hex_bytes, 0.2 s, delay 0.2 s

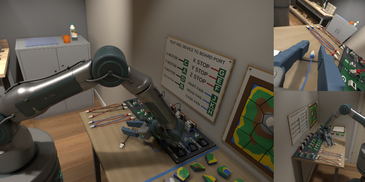R -14 583 699, -76 37 53, 50 -17 85, 32. Base. Camera 628, 2 49 87, 100 -5 0

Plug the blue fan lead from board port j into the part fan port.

7C67F581A7FA8107FFA5A800800800
